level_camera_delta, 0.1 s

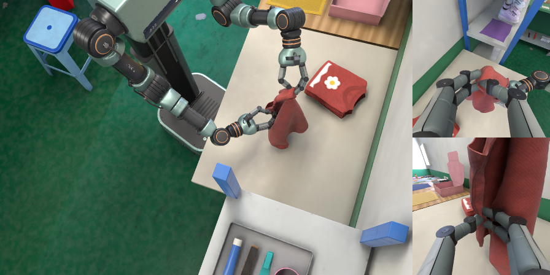R 21 1501 558, 88 20 44, 46 -6 -89, 0, tips 0 -4 142, 12 8 144, -12 8 144. L 93 1278 556, 2 65 -76, -100 -4 -6, 0, tips 0 4 142, 12 -8 145, -12 -6 144. Base. Camera 1695, -15 94 30, 99 16 0

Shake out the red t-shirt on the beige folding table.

R490490482491501503500t500516491i500486494m500486494 L504498502501504492501t500484491i500516493m500513494
